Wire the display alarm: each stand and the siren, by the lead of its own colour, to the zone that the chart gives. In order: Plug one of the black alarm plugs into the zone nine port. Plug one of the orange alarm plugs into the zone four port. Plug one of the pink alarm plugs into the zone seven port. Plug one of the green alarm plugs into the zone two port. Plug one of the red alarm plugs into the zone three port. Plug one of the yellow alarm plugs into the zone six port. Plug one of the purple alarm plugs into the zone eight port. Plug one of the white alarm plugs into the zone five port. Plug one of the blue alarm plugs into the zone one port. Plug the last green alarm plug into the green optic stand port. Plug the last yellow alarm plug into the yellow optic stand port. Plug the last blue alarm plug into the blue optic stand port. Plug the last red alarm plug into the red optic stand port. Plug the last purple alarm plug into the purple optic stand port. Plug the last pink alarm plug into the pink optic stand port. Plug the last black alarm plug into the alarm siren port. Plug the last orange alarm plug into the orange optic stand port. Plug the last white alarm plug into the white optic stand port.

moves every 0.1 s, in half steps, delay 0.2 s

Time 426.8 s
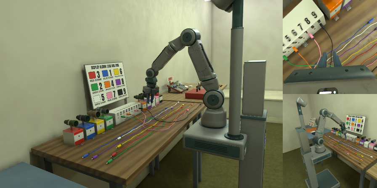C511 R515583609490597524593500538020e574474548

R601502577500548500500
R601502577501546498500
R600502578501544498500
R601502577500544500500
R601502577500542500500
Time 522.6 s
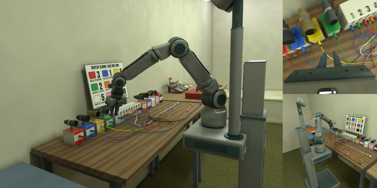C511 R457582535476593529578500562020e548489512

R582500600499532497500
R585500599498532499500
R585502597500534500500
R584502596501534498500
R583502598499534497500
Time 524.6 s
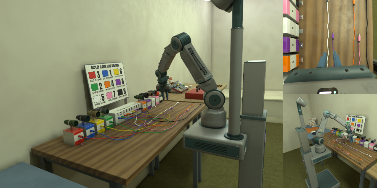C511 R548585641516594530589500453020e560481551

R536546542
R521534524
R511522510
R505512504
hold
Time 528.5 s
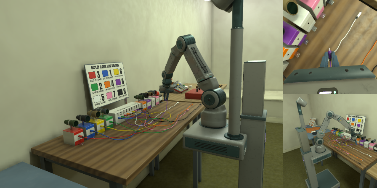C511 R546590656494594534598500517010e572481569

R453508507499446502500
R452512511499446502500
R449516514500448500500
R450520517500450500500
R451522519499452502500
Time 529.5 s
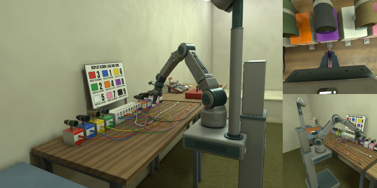C511 R522598663471594518553500585010e578492591

hold
hold
hold
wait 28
R494498504
R489498509
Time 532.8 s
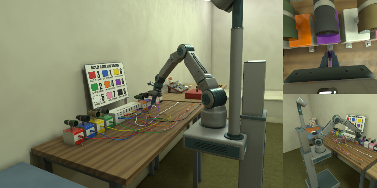C511 R520599664471594518552500585010e577494592

R486500510
R488500511
R489500509
R485498507
R484500509
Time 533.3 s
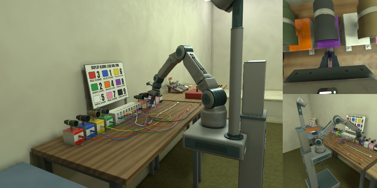C511 R517599666471594518552500585010e575496593

R483500511
R482500511
R481500513
R489500509501500503500
hold
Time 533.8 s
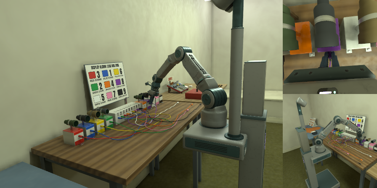C511 R515599667472594517552500585010e573497594

hold
hold
R492500504
R497500501
R500498500
R503498499
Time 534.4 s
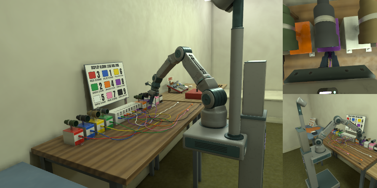C511 R515599667471594517552500585010e573498595

hold
hold
R503498499500500500510
hold
hold
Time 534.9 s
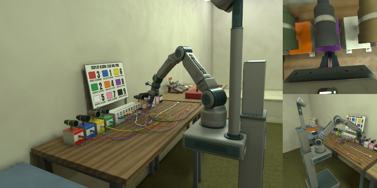C511 R515599667471594518552500585010e574497594

hold
R505490498
R511472493
R527448484500510500500
R547430474500528500500
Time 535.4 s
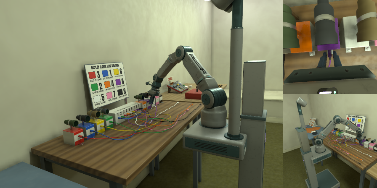C511 R517598666471594518552500585020e574496594

R565432465500542500500
R577452461500550500500
R582478463499554497500
R582494463499554497500
R577502465500554500500
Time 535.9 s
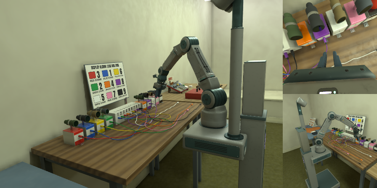C511 R532583658478594527577500564020e580483578

R577504467500554500500
R577504467498552499500
R575504466499552497500
R575504466501554498500
R575504464501554498500
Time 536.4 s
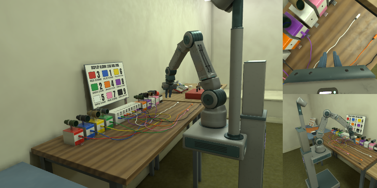C511 R553583649493594534598501519020e582476564

R580506464498552499500
R584512463498552499500
R582526464500552500500
R575542464501548498500
R562548473499538497500
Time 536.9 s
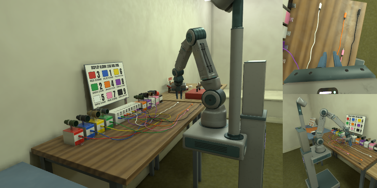C511 R575585639510594533595501469020e584473555

R542544483500524500500
R525532489500512500500
R513520492
hold
R501504498
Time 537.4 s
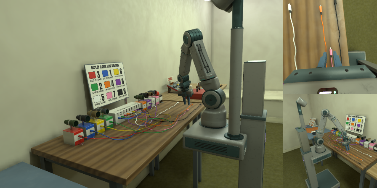C511 R587596633518594529585501447020e580475558

hold
R500500500
hold
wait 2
R499522502
R501544503
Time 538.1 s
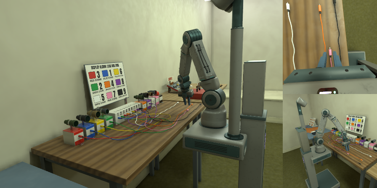C511 R588597633518594529585500447020e579475558

R501552503
R500544500
R501532498
R500518500
R500508500
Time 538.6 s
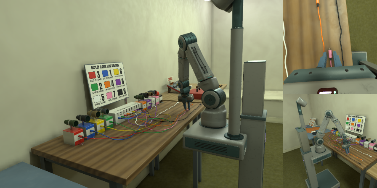C511 R588608633518594529585500447020e574479566

hold
hold
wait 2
R500500500500500500480
hold
hold
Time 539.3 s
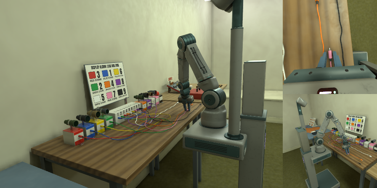C511 R588609633518594529585500447019e573480568

hold
R500490500
R500470500
R496442505500494500500
R491416514500484500500
R480418533500470500500
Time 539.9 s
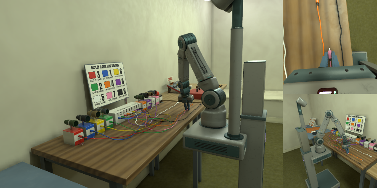C511 R588606633518594529585500447011e574479566

R465444558500458500500
R456474574500452500500
R453494577500450500500
R455500571500448500500
R457502570500448500500
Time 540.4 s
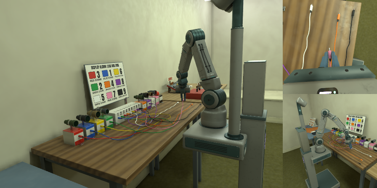C511 R581590645509594533597500475011e584475561

R458502568501448503500
R458502566501448503500
R459500564501450503500
R458500566500450500500
R458502568500448500500
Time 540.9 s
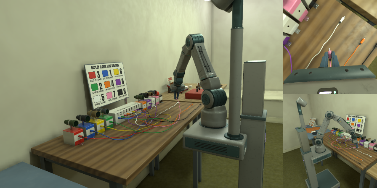C511 R569590664492594533597500523011e588480576

R457504570499448502500
R453506571501450503500
R446512571502450501500
R441522569502452501500
R436530563500458500500
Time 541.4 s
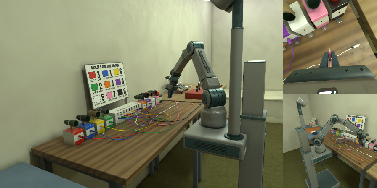C511 R557591682478594525576500565011e593491594

R443532548500470500500
R457526532
R475516519
R484510509502500501500
R490506503
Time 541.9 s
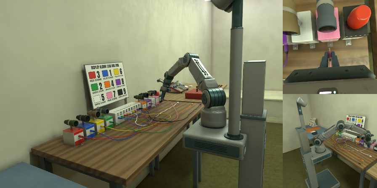C511 R543598697471594517552501586011e590510611

hold
hold
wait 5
R496500505
R490500509
R488500511
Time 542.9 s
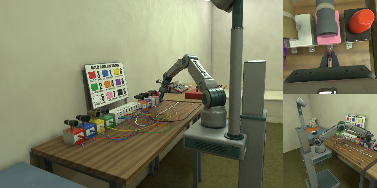C511 R541599698471594518552500586011e588512612

R487498508
R487500508
R487500508
R484500509
R483500511
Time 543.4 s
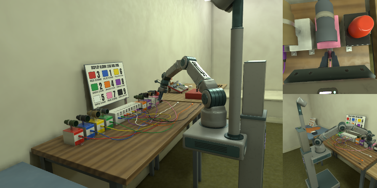C511 R538599700471594517551500586011e586515613

R483500511
R483500513
hold
hold
R494500506
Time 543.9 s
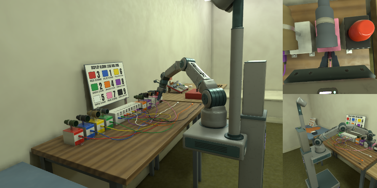C511 R536599701472595516551501586011e584517614

R499500504
R500500500
R503500499
hold
hold
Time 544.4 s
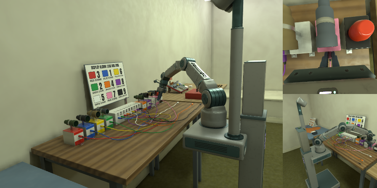C511 R536599701471594517551500586011e585516614

R503500499
hold
R503500499500500500510
R503500499500500500509
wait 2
R503490499
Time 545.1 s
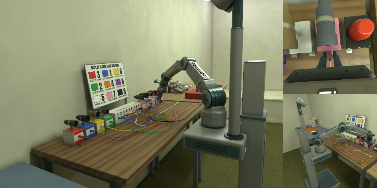C511 R537600701471594518551500586020e585516614

R508474494
R523452487500508500500
R543430479500520500500
R565430471500532500500
R586448470501542503500
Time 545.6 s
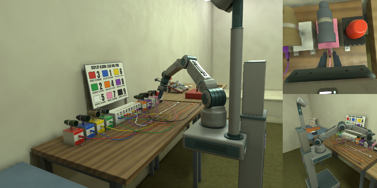C511 R539594700471594518554500584020e587511611

R596472472501548503500
R598490474502550501500
R592500477500550500500
R590504478500548500500
R587504479502548501500
